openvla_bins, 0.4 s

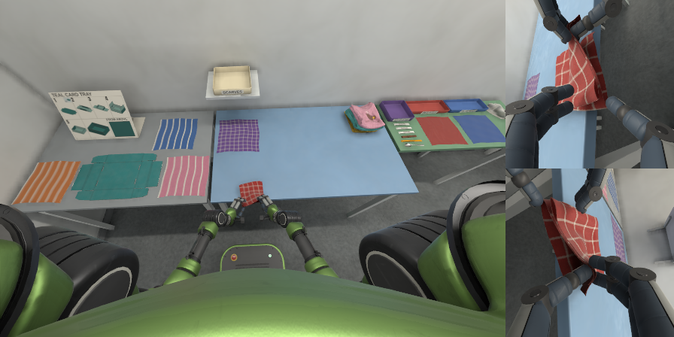R 42 168 970, -54 -50 68, -1 -81 -59, 0, tips 0 -6 142, 12 8 145, -12 8 144. L -56 201 977, 49 -36 79, 1 91 40, 39, tips 0 29 146, 12 -28 147, -12 -28 147. Base. Camera 1733, 0 -48 -88

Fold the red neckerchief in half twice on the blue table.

130 130 134 123 128 128 0 128 128 128 128 128 128 128 128 128 128 128 128 128 128 128 79 128 128 128 128 128 128 128 128 128 128 128 128
